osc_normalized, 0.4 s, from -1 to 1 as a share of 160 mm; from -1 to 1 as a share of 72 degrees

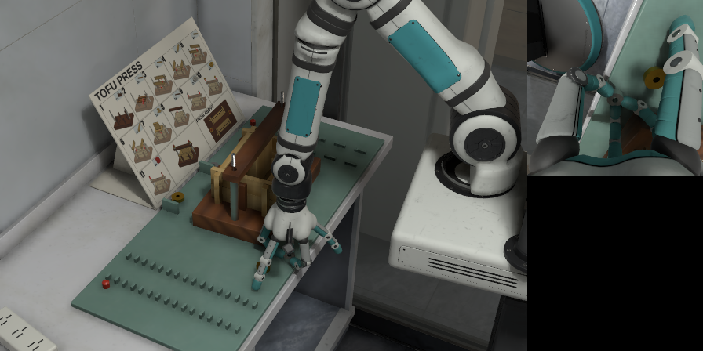R 394 53 783, 0 1 -100, 79 -61 0, 19, tips 0 -17 132, 101 -33 139, 10 14 132, -10 14 132, -100 -33 139. Base. Camera 10 1234 1960, 28 -74 -61, -94 -35 0

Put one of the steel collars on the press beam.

[0.003, -0.001, 0.277, 0.000, 0.000, 0.000, 0.95, 0.000, 0.000, 0.000, -0.027, 0.010, 0.017, 0.007, -0.002, 0.001, 0.000, 0.000, 0.000, 0.047, 0.015, 0.027, 0.000, 0.000, 0.000]
